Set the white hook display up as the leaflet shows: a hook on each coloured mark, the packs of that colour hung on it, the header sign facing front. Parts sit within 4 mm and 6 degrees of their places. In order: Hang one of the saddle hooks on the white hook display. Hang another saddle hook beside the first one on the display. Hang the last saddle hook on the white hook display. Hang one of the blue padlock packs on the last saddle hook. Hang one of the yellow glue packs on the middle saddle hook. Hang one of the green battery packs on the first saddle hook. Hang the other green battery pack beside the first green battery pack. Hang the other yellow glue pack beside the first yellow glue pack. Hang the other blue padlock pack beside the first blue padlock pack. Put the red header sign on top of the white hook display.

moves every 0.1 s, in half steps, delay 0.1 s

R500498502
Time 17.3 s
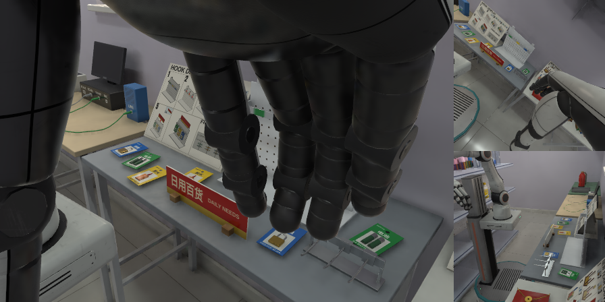C525 R492524278500600500559500581136t521485675i530648677m506649678r482650673l460647646e425458337

hold
Ri501500500m501500500r500485502l500497502
R498500504i503500500m502500500r501441491l502469509
Rm503500500r502417458l509424494
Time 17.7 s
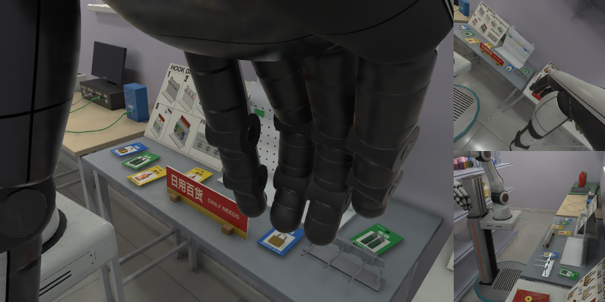C525 R492524278500600501559500581136t521485675i531648677m507649678r482622674l461636651e425458337

Ri502501500r503434425l510416453
Rr501474440l505452435
Rr501495474l502489452
Rr501500497l500501485
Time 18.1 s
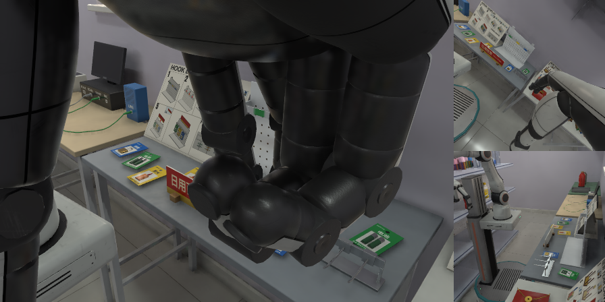C525 R492524278500600501559500581136t521484675i533648677m509649678r485557599l469555591e424458337

Ri501499500r501500495l501501494
R507500515500506500500t500506502i501494501m500494500
R517504537500516500500t500511501i500490500m500488500
R527512560500524500500t500511501i500494499m500488500
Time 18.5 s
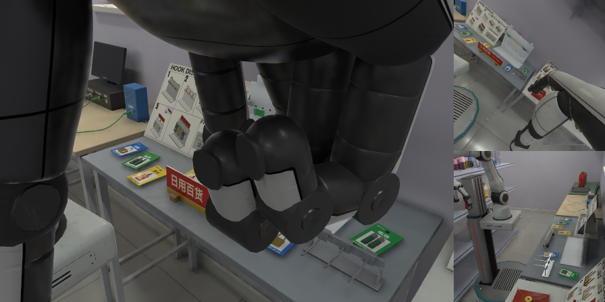C525 R494525281500600501563500577128t522491677i534638680m509642678r486557595l470556585e423457340

R534518575498532498500t500511500i500496498m500488500r500500499
R541524585498536498500t500511500i500493499m500488500
R543526589500538498500t500511500i500489500m500488500
R543526587500538496500t500511500i500489500m500488500
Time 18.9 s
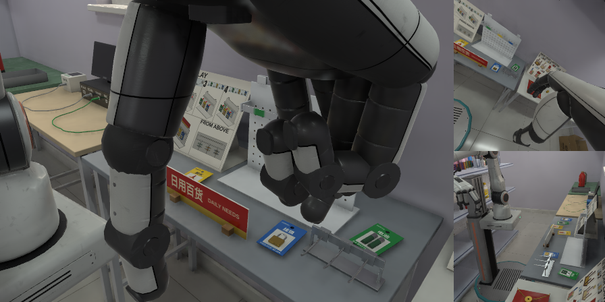C525 R502531298498600501581501558100t522505677i533628678m509626678r486557594l470556585e416454355

R543528589498538494500t500511500i500489500m500488500
R544530593498538496500t500510500i500489500m500488500
R546532595500538496500t500509500i500489500m500488500
R548532592500536494500t500510500i500488500m500488500
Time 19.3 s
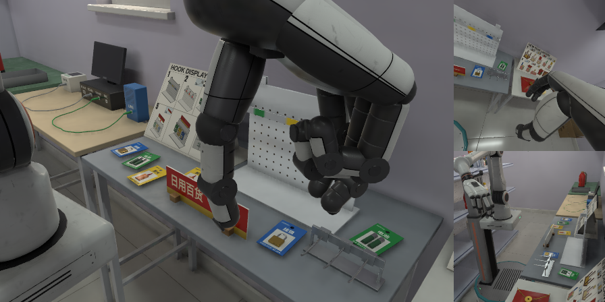C525 R512538318497600500595502532072t522518677i533613678m509610678r486557594l470556585e405454366

R548534592500536494500t500509500i500488500m500488500
R545534589500532494500t500510500i500487500m500488500
R541532579500528496500t500510500i500487500m500488500
R536532573500526496500t500511500i500487500m500488500
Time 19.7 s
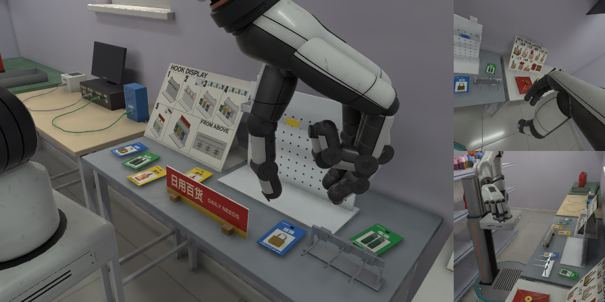C525 R522546336498600500600502507043t522531677i533596678m509594678r486557594l470556585e399454367

R534532567500524494500t500511500i500492500m500495500
R532532566500522496500t500512500i500494500m500495500
R531534562500522496500t500501499m500498499
R531536560500520496500t500508497i499493498m500493498r500500497l500500498
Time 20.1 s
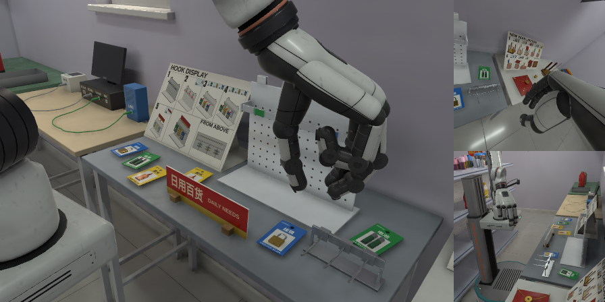C525 R530553350499600499599501489021t522543677i534587678m509586678r486557594l470556585e400454363

R529540560502518498500t500503500i500499500m500499500r500500499l500499500
R527544558502518498500t500502501r500500501
R525546556500520498500t500500501l500500501
R523550556500520498500t500504499i500497499m500498499r500500499l500501499
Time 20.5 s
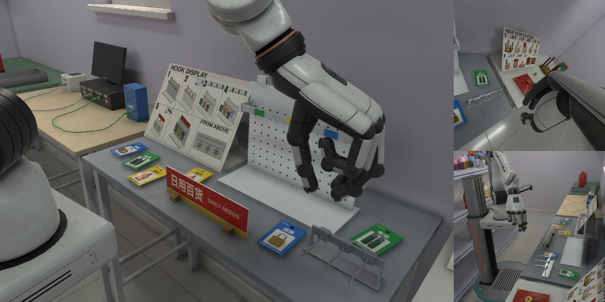C525 R536563362499600500597501474018t522546677i533585678m509585678r486557594l470555585e410453362

R523556556500520498500t500502500i500500499m500501500r499500500l501500500
R521564558502522498500i500501500r500500501l501500500
R521568560502524498500r500500501
R521576562500528498500
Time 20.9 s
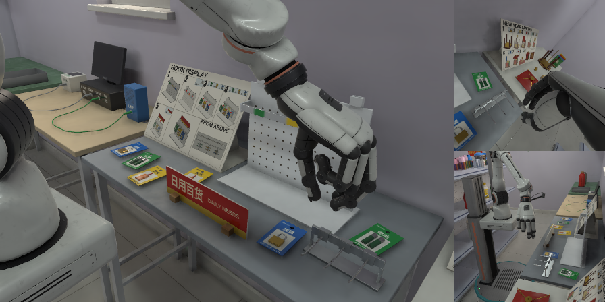C525 R541576375499600500591501459016t522548676i533585678m509585678r486557594l470555585e425455365

R519582565500530498500
R517584563502530500500
R515580561502530500500
R512570551500526498500
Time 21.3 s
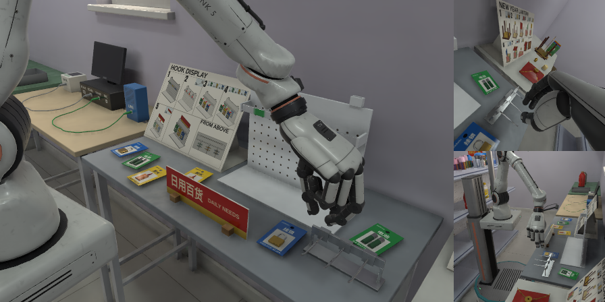C525 R545595389499600500579501438016t522548677i533586678m509585678r486557594l470555585e445462376

R507556538500518498500
R504544520502510500500
R500532506
hold
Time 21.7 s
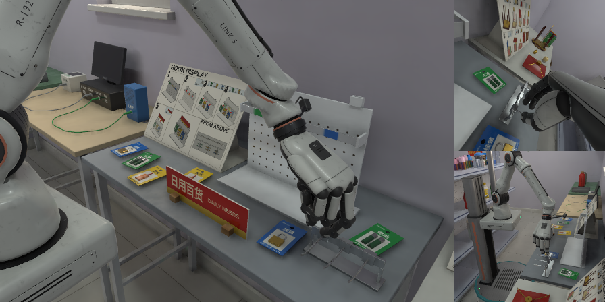C525 R547606395499600500573500431016t522548677i533586678m509585678r486557594l470555585e454467382

R498502498
hold
R498498498
hold
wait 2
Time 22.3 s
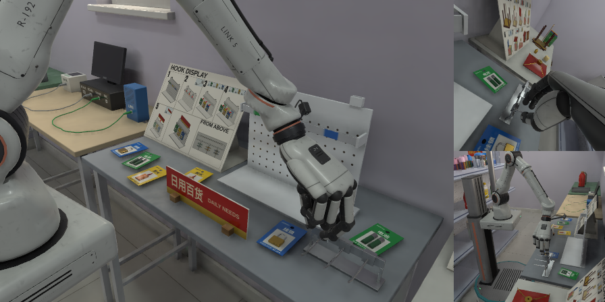C525 R546606394499600500573501432016t522548677i533586678m509585678r486557594l470555585e454467382

hold
hold
R498498498
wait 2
R498500498
R498504496
R496514494
R495522492498502500500
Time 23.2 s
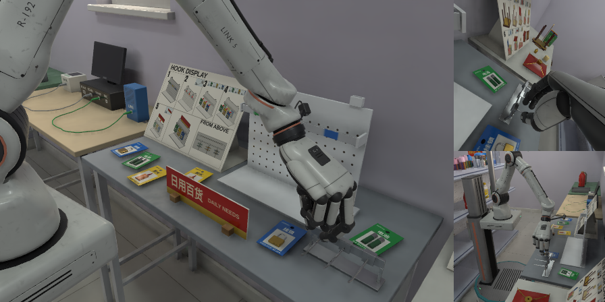C525 R546607394499600500573501432016t522548677i533586678m509585678r486557594l470555585e454468382

R495524492
R498522496
R498522498
R498518500
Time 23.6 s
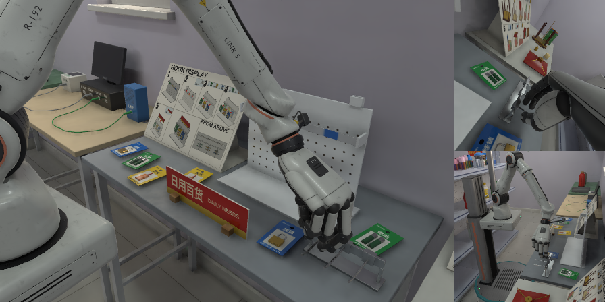C525 R546613393499600499572500431016t522548677i533586678m509585678r486557594l470555585e457470384

R498510500
hold
hold
Rt500503500i500497500m500498500
Rt500505500i500495500m500495500
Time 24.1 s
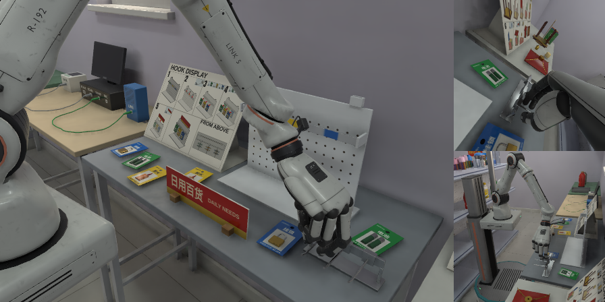C525 R546615393499600499572500431016t522548677i533585678m509585678r486557594l470555585e458471384

Ri500495500
Rt500504500i500494500m500495500
Rt500504500i500494500m500495500
Rt500504500i500494500m500495500
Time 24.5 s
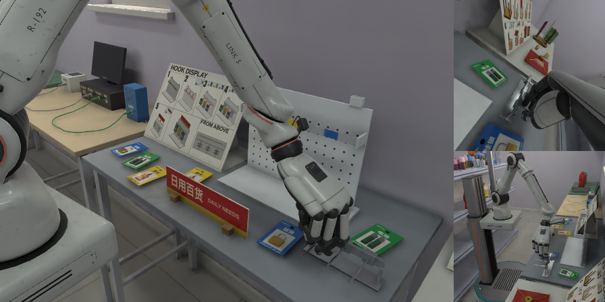C525 R546615393499600499572500431004t522553677i534578678m509579678r486557594l470555585e458471384

Rt499500500i500499500m500495500
Rt500504499i499497499m500499499r500500499
Rt501509497i499496498m500498498r500500496l500501497
Rt501513495i499494497m500497497r500500496l501500496
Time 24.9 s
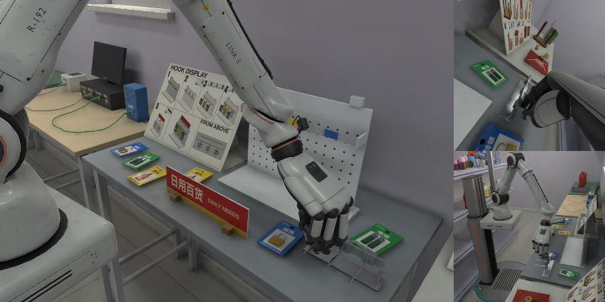C525 R546614393499600499572500431001t522554677i534576679m509577678r486557593l470556584e458471384

Rt501512496m500496498r500500496l501501496
R500496498i498493498m499495498r500500496l501501496
R500480498r500500496
R498462498r500501496l500501497
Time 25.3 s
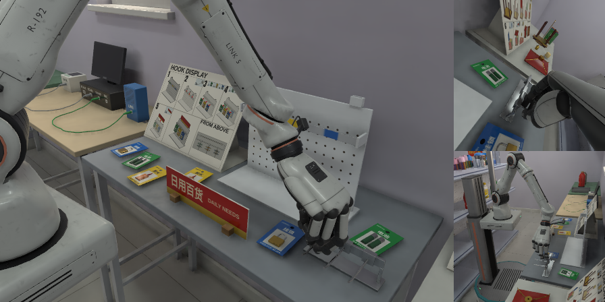C525 R546614393499600499572500431000t522555676i534576678m509577678r486557588l470557579e457470384

R498452500r500501496l500501497
R496452502
R493456511r500501496l500501497
R486458525
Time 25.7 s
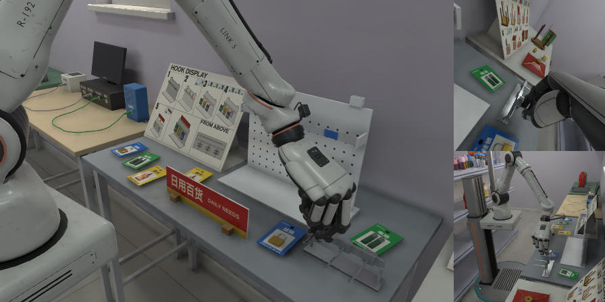C525 R545604393500600499572500431000t522555676i533576678m508577678r486558583l470558575e451466381

R476456550
R466454573498500502500r499502498l500501499
R461452586496500504500
R457450592
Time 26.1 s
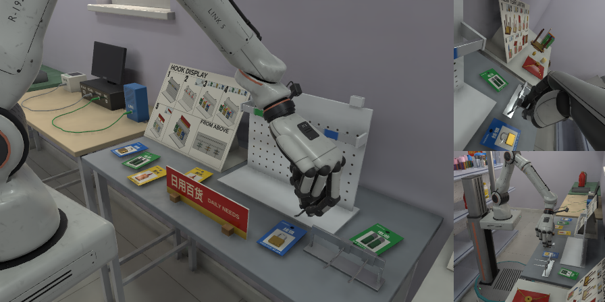C525 R540595406499600498572499431000t521555676i533576678m508577678r486559580l469559573e445463384

R457450592495500506500
R459452592493500509500
R460454594495498508500
R457454592499498506500
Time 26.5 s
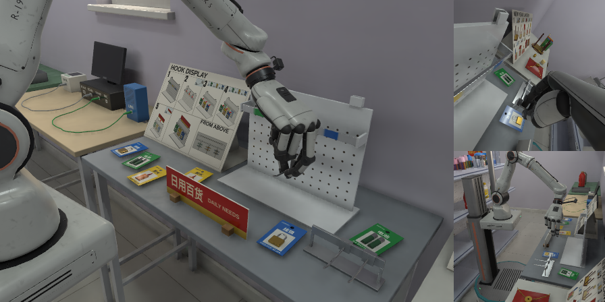C525 R531584426496600493572498431000t521555676i533576678m508577678r486560580l469560573e441464391

R457452592500500504500
R457452590500500504500
R457452590
R459452588500500504500
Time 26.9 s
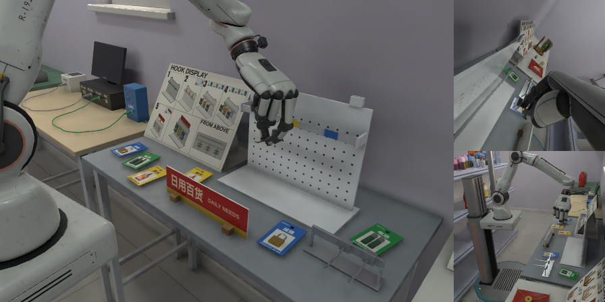C525 R521573446494600492572499431000t521555676i533576678m508577678r486560580l469560573e438466398

R461456586
R463458583500500502500
R470466571
R482478554
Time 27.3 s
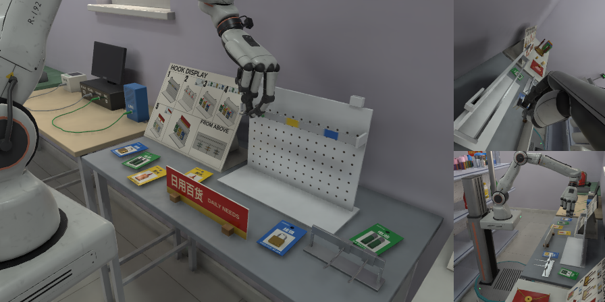C525 R513564465493599491572499431000t521555676i533576678m508577678r486560580l469560573e437470406

R499496534
R510510519
R511510507
hold
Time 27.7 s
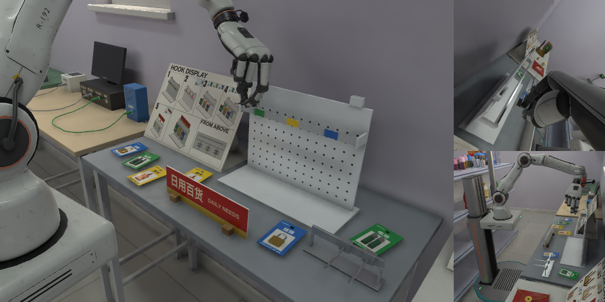C525 R513564472493599491572499431000t521555676i533576678m508577678r486560580l469560573e439474410

hold
hold
hold
hold
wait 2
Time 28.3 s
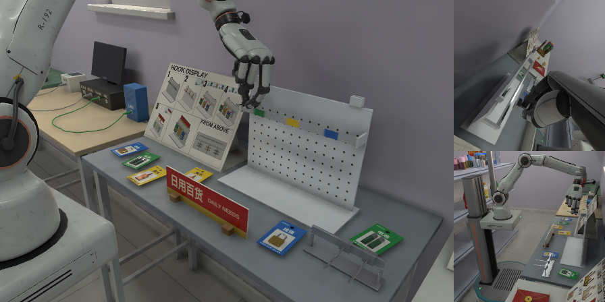C525 R513564472493599492572499431000t521555676i533576678m508577678r486560580l469560573e439473410

R510502503
R518506504500502500500
R516508503
R506506501
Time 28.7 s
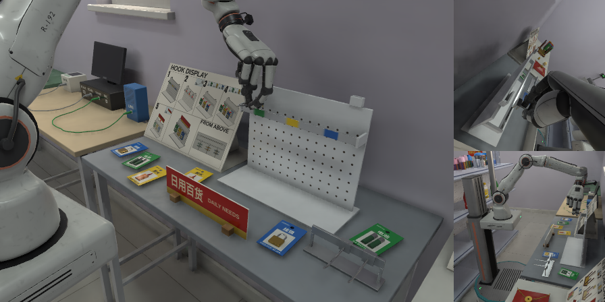C525 R516565473492599491572499430000t521555676i533576678m508577678r486560580l469560573e441476412

R500506500
R500506498
R500504498
R500502498
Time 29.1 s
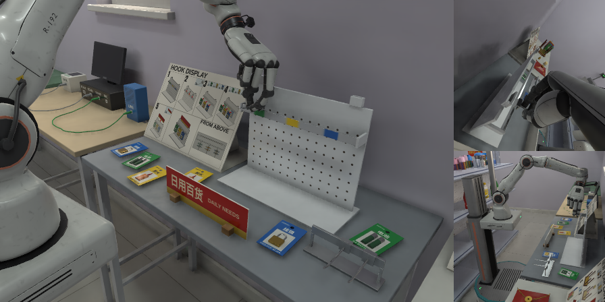C525 R516567474493599492572499430000t521555676i533576678m508577678r486560580l469560573e441476413

R498504498
R498504498
R500504498
R500502496
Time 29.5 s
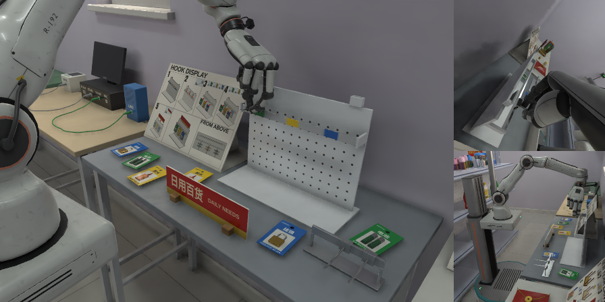C525 R516568474493599492572499430000t521555676i533575678m508577678r486560580l469560573e441476413

hold
R500498498
hold
hold
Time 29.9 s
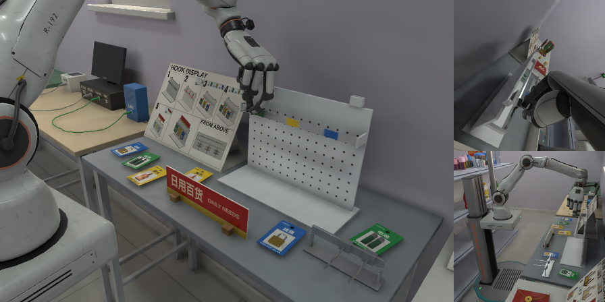C525 R516568474493599492572499430000t521555676i533575678m508577678r486560580l469560573e441476413

R500504498502500500500
R500508496504500498500
R500510496504500496500
R498510498504500496500
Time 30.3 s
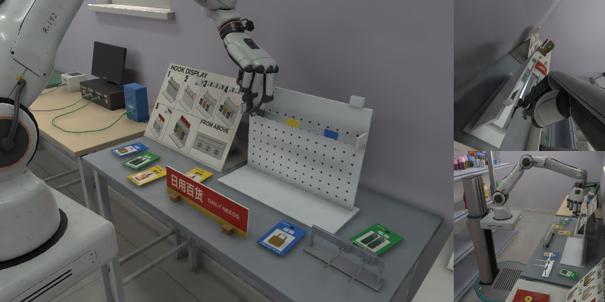C525 R516570473494600493572500430000t521555676i533575678m508577678r486560580l469560573e441476412

R498510498504500498500
R498508498504500498500
R500506496
Rt501508498i499495498m500496499r500501500
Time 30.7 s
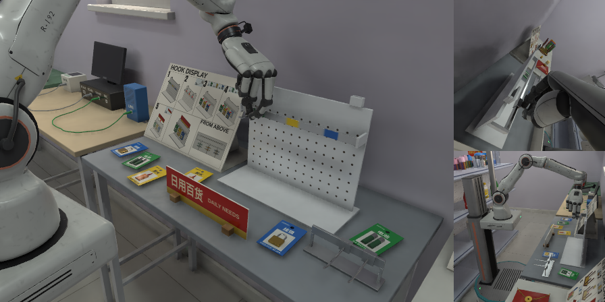C525 R516572473496600496572500430000t521555676i533575678m508577678r486560580l469560573e440475411

R500500498t500503499i500498499m500499499
Rt500499500i500501500m500501500r500499500
Ri500502500m500502500r500499500
Rt500499500i500502500m500502500
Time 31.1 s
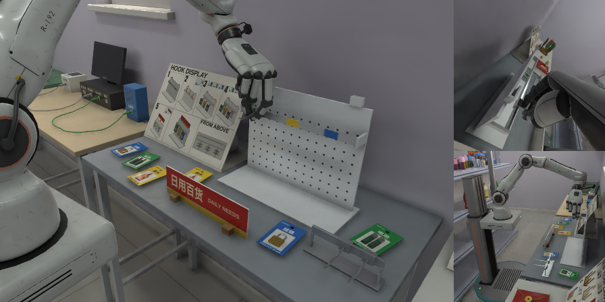C525 R516572473496600496572500430003t521553677i534577678m509578678r486559580l469560573e440475411

Rt500498500i500502500m500503500
Rt500495500i500507500m500505500r500500502l500499502
Ri500507500m500505500r500497504l500500504
Rm500504500r500498508l500498505
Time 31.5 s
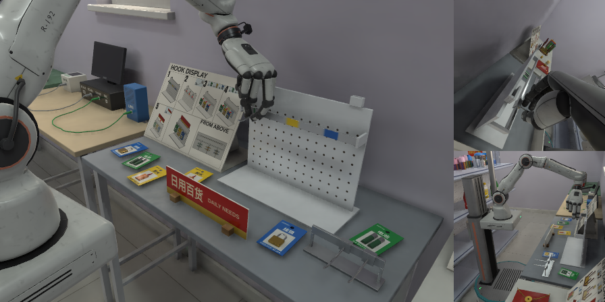C525 R516572473496600496572500430013t521549677i534583678m509583678r486558582l468559575e440475411

Rr500499506l501497508
Rr500500504l502497505
Rr500500503l501498504
Rr500500503l500500502
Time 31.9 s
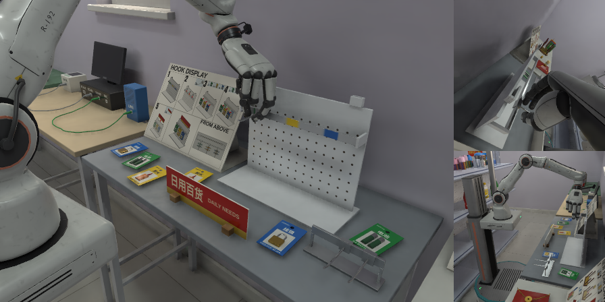C525 R516572473496600496572500430015t521548677i534585678m509585678r486557589l470556582e440475411

Rr500500503l500500502
Rr500500503
R500494498l501500501
R500472496
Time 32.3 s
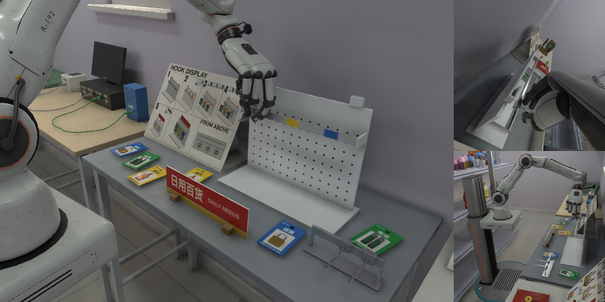C525 R516572473496600496572500430016t521548677i534585678m509585678r486557593l470556584e440475411

R501450492
R511448467502500498500
R523460440
R533478417
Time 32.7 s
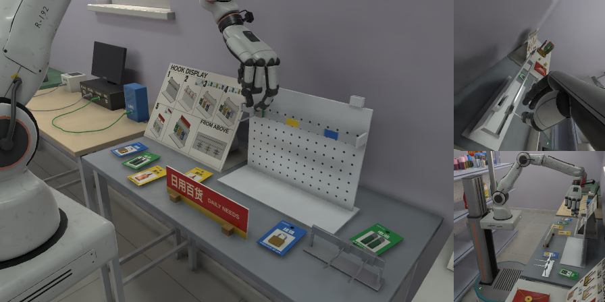C525 R519562467497600496572500430016t521548677i534585678m509585678r486557593l470556585e439470405

R538494407502500500500
R538512403502500498500
R536524407
R537534409500500498500
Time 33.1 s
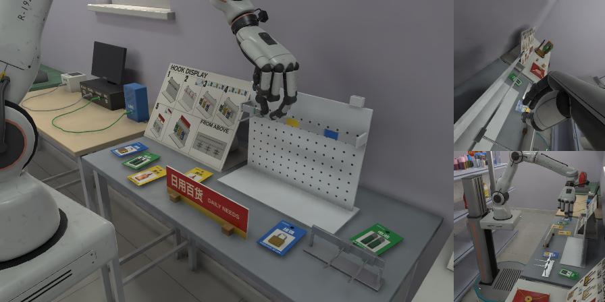C525 R527565446497600498572501431016t521548677i534585678m509585678r486557593l470556585e438464393

R537542413500500496500
R537548413
R535552417500500498500
R535554419
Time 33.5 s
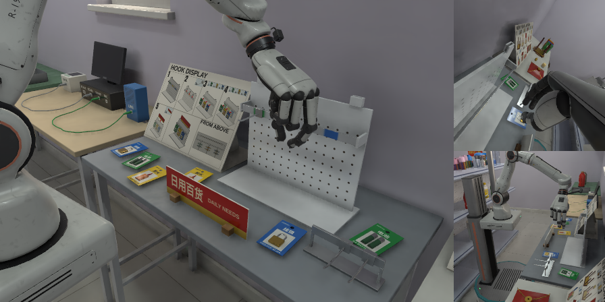C525 R535575428498600499572501431016t521548677i534585678m509585678r486557593l470556585e440462387

R535554419500500496500
R535554419
R533552419502500496500
R535552417
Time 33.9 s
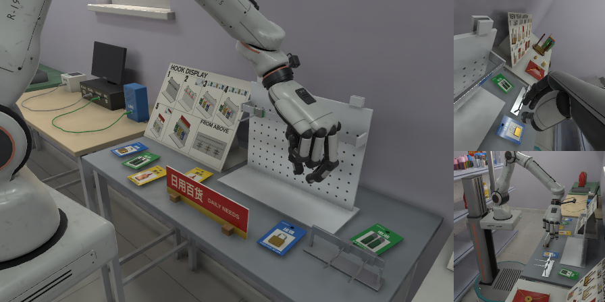C525 R543587410499600500573501431016t521548677i534585678m509585678r486557593l470556585e445463384

R535552415
R535550417
R536544421500500496500
R530538429
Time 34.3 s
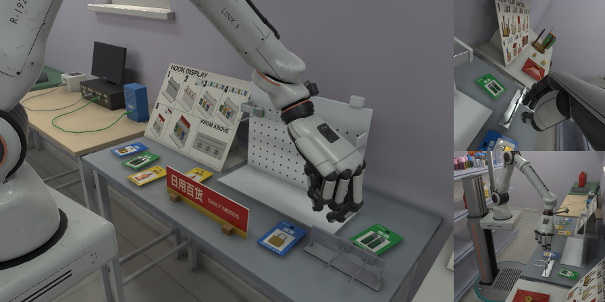C525 R551598392499600501573501431016t521548677i534585678m509585678r486557593l470556585e452466380

R522534446
R512530471
R503530490
R500518500
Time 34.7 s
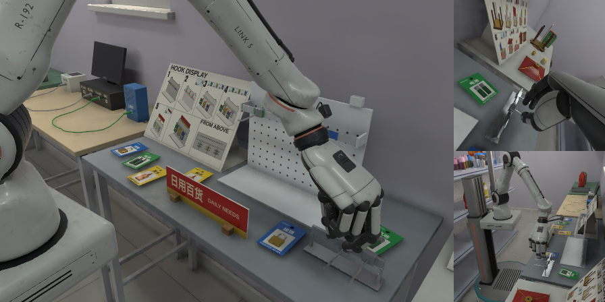C525 R555606384500600501573501431016t521548677i534585678m509585678r486557593l470556585e457469378

hold
hold
hold
hold
hold
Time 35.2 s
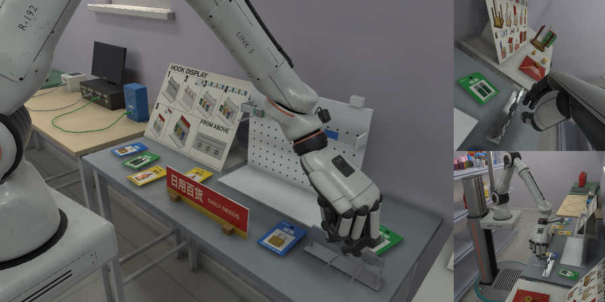C525 R555607384500600500573500431016t521548677i534585678m509585678r486557593l470556585e458469379

hold
R498504500
R498512500
R500522500500500502500
R500526500
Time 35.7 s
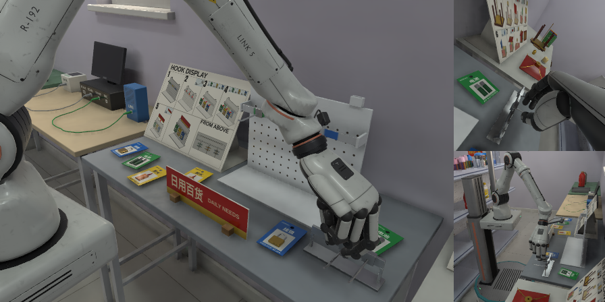C525 R555609385500600500573501431016t521548677i534585678m509585678r486557593l470556585e460470379

R498528498
R498524498
hold
R498502500
